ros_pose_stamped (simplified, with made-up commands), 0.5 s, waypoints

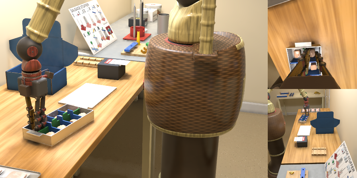R 545 340 44, 0 -1 -100, 92 -39 0, 20. Camera 51 1584 673, 11 -93 -35, -99 -13 1
pose: {position: {x: 0.5447, y: 0.3402, z: 0.0444}, orientation: {x: 0.832, y: 0.554, z: -0.002, w: 0.001}}
gripper: {position: 0.0205}

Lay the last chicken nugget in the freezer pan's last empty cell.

pose: {position: {x: 0.5449, y: 0.3404, z: 0.0443}, orientation: {x: 0.830, y: 0.558, z: -0.003, w: 0.002}}
gripper: {position: 0.0306}
